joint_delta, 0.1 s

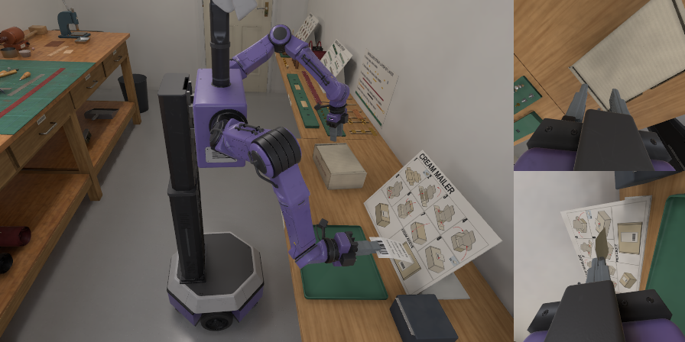R joints 151 56 -39 114 -91 85 65, 476 -510 144, 100 4 -4, -4 0 -100, 0. L joints 127 19 41 93 -42 -62 23, 561 115 148, 17 -1 -99, -71 -70 -11, 43. Torso joints 739. Base. Camera 44 -1055 841, 11 79 -60, 99 -11 5

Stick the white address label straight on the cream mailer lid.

R502494564604579481388499 L505492487493504521546497 B500500500
